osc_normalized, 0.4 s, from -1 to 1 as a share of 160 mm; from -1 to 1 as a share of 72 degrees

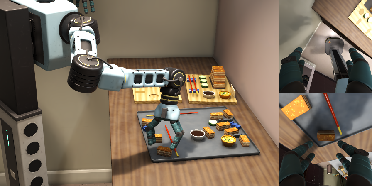R 143 -576 60, -30 -17 -94, 50 -87 0, 60, tips 19 -38 131, 19 38 131, -19 38 131, -19 -38 131. L 348 218 336, 0 0 -100, 0 -100 0, 112, tips 19 66 131, 19 -66 131, -19 -66 131, -19 66 131. Base. Camera -676 -1403 789, 59 69 -43, 76 -65 2

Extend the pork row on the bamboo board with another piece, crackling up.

[0.011, -0.008, -0.125, 0.000, 0.000, 0.000, 0.17, 0.000, 0.064, 0.000, 0.000, -0.031, 0.000, 0.000, -0.026, -0.002, 0.000, 0.065, 0.000, 0.000, 0.000, 0.000, 0.000, 0.000, 0.000, -1.00, 0.000, 0.000, 0.000, 0.000, 0.000, 0.000, 0.000, 0.000, 0.000, 0.000, 0.000, 0.000, 0.000, 0.000, 0.000]
